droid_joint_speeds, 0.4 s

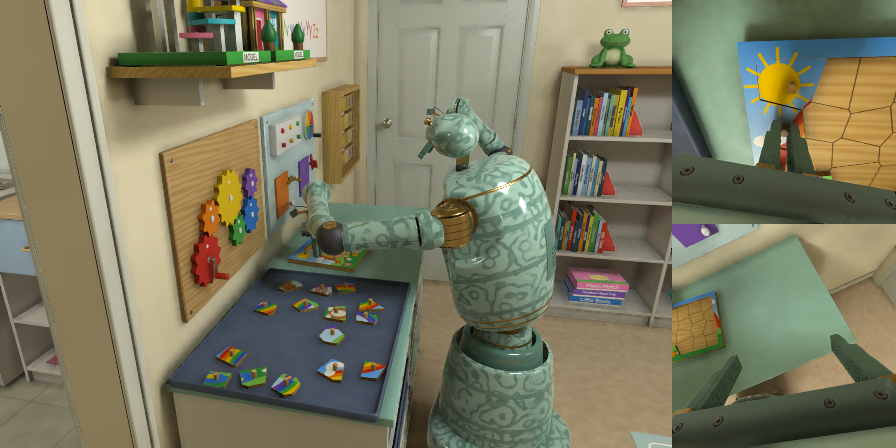R joints 100 95 -23 131 157 -132 88, 391 -397 298, 56 0 -83, 1 -100 0, 110. L joints 100 24 -75 85 123 -125 93, 608 113 34, 0 1 -100, -17 -98 -1, 9. Torso joints 129. Base. Camera -98 1433 686, 41 -85 -34, -90 -43 -1

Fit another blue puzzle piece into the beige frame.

[0.00, 0.00, 0.00, 0.00, 0.00, 0.00, 0.00, 0.00, 0.00, 0.01, 0.00, 0.02, -0.01, 0.00, 0.01, 0.76, 0.000, 0.000, 0.000, 0.000]
